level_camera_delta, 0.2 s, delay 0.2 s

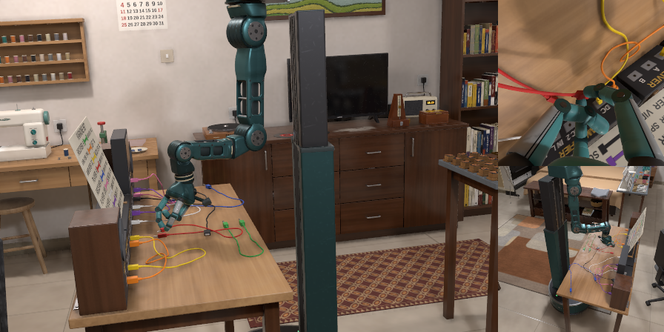R -287 580 1672, -42 82 -40, -59 -58 -56, 20, tips 0 29 105, 12 7 149, -11 6 148. Base. Camera 628, -1 23 97, 100 5 0

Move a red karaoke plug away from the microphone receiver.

R569478416498465501485t500500500i482490488m517490488 B500500500
